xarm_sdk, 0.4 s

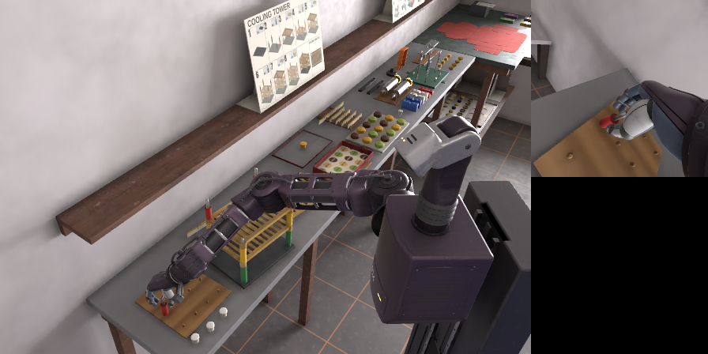R 626 -175 54, 0 0 -100, 95 -30 0, 28, tips 12 19 105, 20 60 106, 6 60 105, -8 34 56, -18 33 50. Base. Camera 374 610 1090, -2 -79 -61, -100 2 1
arm.set_servo_cartesian([626.2, -175.5, 54.0, -179.9, -0.1, 72.4])
arm.set_gripper_position(295)
arm.move_thumb(12.4, 19.3, 104.8)
arm.move_index(20.4, 59.8, 105.7)
arm.move_middle(5.5, 60.0, 105.5)
arm.move_ring(-8.4, 33.7, 55.6)
arm.move_little(-17.9, 32.9, 50.2)
base.move(0.0, 0.0, 0.0)

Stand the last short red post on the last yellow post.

arm.set_servo_cartesian([625.7, -175.3, 37.8, -180.0, -0.1, 72.4])
arm.set_gripper_position(297)
arm.move_thumb(12.5, 19.1, 104.8)
arm.move_index(20.3, 59.8, 105.7)
arm.move_ring(-8.4, 33.8, 55.0)
arm.move_little(-17.7, 32.9, 50.3)
